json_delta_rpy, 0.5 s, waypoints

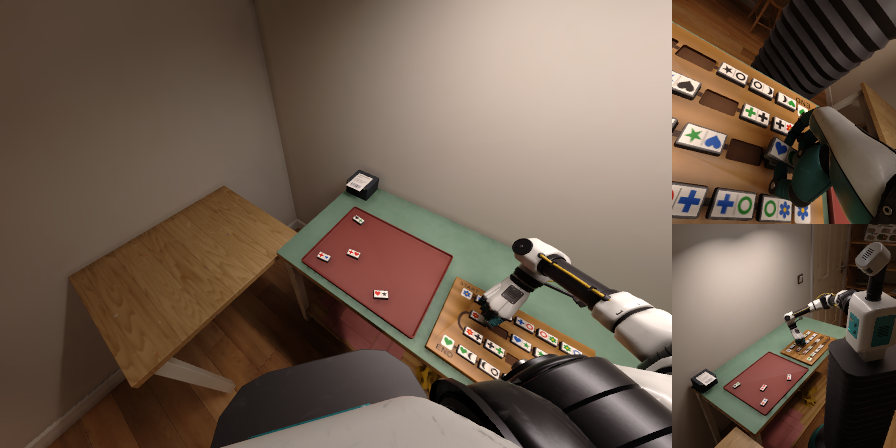R 196 -518 58, 1 1 -100, -43 90 1, 13, tips 17 27 106, 17 66 108, 6 45 63, -10 42 56, -22 42 51. Base. Camera 67 -24 744, 65 -14 -75, -21 -98 0

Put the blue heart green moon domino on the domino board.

{"arm": {"position": {"x": -31.7, "y": -23.9, "z": -2.8}, "rotation": {"roll": -0.4, "pitch": 0.5, "yaw": 14.6}, "grip": 0.00, "thumb": {"thumb_x": 0.0, "thumb_y": 5.0, "thumb_z": -2.4}, "index": {"index_x": 1.2, "index_y": -6.8, "index_z": -2.8}, "middle": {"middle_x": 0.0, "middle_y": -0.8, "middle_z": -0.4}, "ring": {"ring_x": 0.3, "ring_y": -0.1, "ring_z": 0.1}, "little": {"little_x": 0.7, "little_y": -0.9, "little_z": 0.6}}, "base": {"forward": 0.1, "left": 0.1, "turn_left": 0.0}}
